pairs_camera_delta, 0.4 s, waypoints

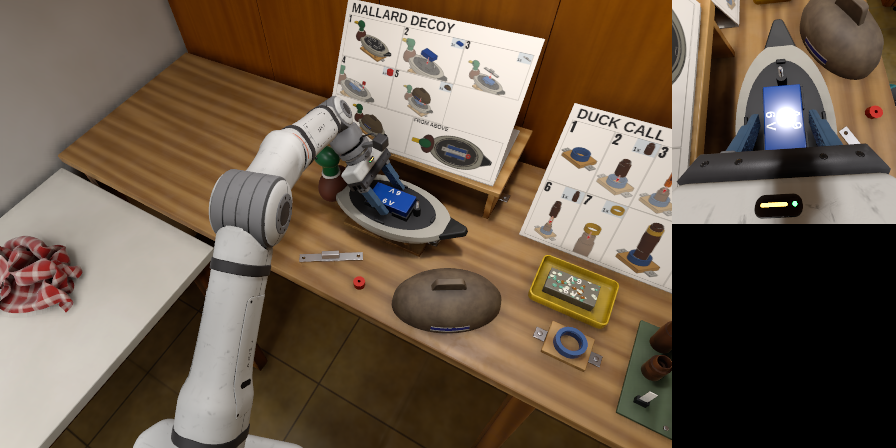R 121 -59 1034, 58 70 41, -52 71 -47, 68. Base. Camera 900, -9 -59 -80

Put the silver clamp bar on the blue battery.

position x=-12 y=-25 z=-41 rotation rx=-0.3 ry=-0.9 rz=-1.2 grip=-32 | base forward=+0 left=+0 turn_left=+0.0
